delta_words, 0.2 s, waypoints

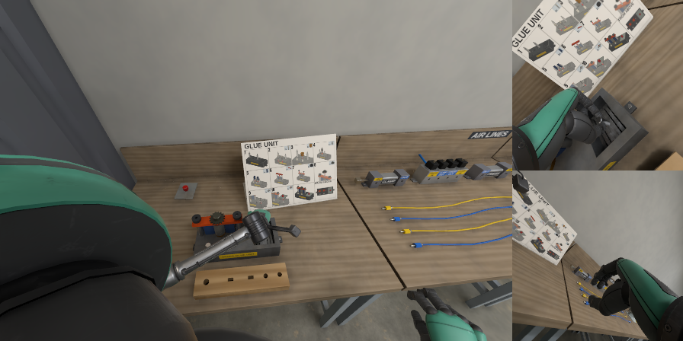R 344 483 119, 31 71 64, 12 -69 71, 19, tips 15 30 124, 24 64 125, 6 64 125, -10 40 66, -22 39 59. L 23 605 375, -2 100 2, -13 2 -99, 2, tips 15 -34 124, 16 -57 125, 7 -45 63, -10 -43 56, -22 -42 51. Base. Head 34 40. Camera 667, 0 64 77, 100 0 0

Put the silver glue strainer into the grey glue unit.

R open 1r500500500l500500500 L down 10 tipleft 1 close 2t502487495i502514495m500500500r500500500l501501501 B500500500 E496501
